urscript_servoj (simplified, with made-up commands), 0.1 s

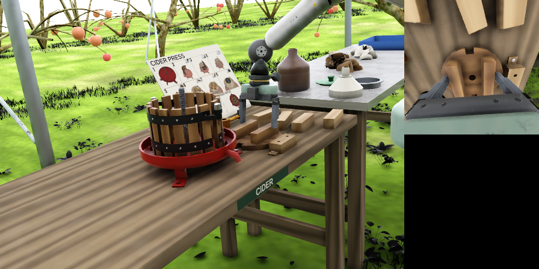R joints 38 68 54 96 123 -48 -52, 586 27 56, 0 18 -98, -100 2 1, 110. Torso joints 559. Base. Camera -138 1097 445, 64 -71 -30, -76 -64 -10
servoj([0.6584, 1.1844, 0.9448, 1.6762, 2.1485, -0.8385, -0.9018])
rq_move(0)
set_torso([0.559])
set_base([0.000, 0.000, 0.0000])

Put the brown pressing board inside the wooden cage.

servoj([0.6526, 1.1944, 0.9355, 1.6749, 2.1380, -0.8276, -0.8965])
set_base([0.000, 0.000, -0.0001])
